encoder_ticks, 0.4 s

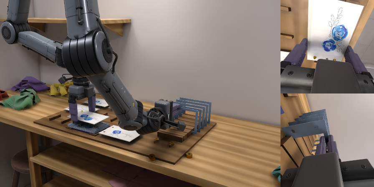R joints -8 23 -41 69 21 34 -65, 437 -149 103, 89 45 -4, 4 2 100, 8. L joints -15 26 -55 109 -7 -79 3, 151 75 62, 1 1 -100, -89 -46 -1, 91. Torso joints 699. Base. Camera -214 -990 452, 49 83 -27, 86 -51 0
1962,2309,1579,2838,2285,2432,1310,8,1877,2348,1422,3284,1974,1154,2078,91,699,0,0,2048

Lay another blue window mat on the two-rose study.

1912,2399,1564,3027,2257,2259,1301,0,1890,2340,1412,3234,1977,1190,2078,94,699,0,0,2048
